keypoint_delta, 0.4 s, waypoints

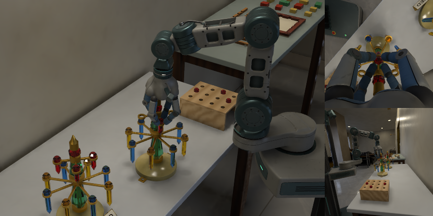R 11 892 1365, -3 100 1, -86 -3 52, 24, tips 0 -22 157, 21 0 157, 0 20 157, -21 0 157. Base. Camera 1142, 1 53 85, 100 -2 0

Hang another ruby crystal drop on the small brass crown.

R501489500505500497495500503t500497501i504500500m500504500r497500500
